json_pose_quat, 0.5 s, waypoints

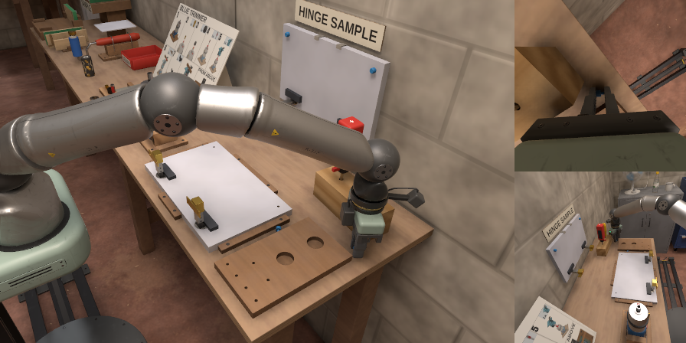R 596 -421 12, 1 0 -100, -57 -82 0, 15. Camera 90 -778 624, 46 67 -58, 83 -56 1
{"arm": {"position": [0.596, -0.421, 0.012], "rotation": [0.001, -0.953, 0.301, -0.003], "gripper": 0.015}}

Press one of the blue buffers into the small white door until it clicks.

{"arm": {"position": [0.593, -0.413, 0.035], "rotation": [0.003, -0.954, 0.301, -0.003], "gripper": 0.000}}
